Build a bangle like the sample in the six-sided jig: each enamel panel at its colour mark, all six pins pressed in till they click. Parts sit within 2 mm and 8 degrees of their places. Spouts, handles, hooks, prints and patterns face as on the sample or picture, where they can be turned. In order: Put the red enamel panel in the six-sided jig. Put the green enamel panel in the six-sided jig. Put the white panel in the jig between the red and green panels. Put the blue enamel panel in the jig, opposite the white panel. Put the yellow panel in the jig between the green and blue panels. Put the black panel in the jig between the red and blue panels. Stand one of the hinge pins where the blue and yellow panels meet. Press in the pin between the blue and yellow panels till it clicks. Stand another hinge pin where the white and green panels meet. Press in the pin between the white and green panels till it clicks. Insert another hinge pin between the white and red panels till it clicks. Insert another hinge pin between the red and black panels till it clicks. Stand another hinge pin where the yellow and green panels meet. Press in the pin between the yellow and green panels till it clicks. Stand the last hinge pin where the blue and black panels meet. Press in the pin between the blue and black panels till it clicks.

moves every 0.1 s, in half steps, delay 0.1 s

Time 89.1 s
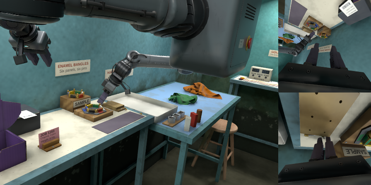C516 R456607545450587506489500401004e565547558 L422540442505568573400500508034e460493328

hold
R500494500
R502488499
R506478494499494498500
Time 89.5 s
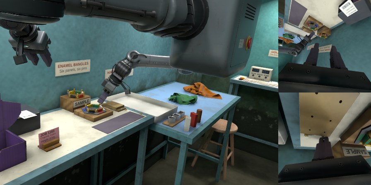C516 R456606545450587506489500401001e565547558 L422540442505568573400500508034e460493328

R514472487500488496500
R526470473501476495500
R535472461502462492500
R545476450501452490500e504476519
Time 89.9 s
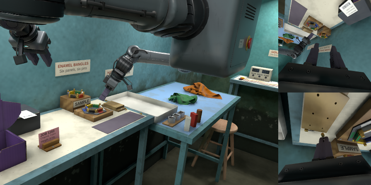C516 R459601541452588501499501400001e565545560 L422540442505568573400500508034e460493328

R553484444501444490500
R557492439500440493500e511476519
R558498436498438497500e512474521
R557502439496438498500e510472522
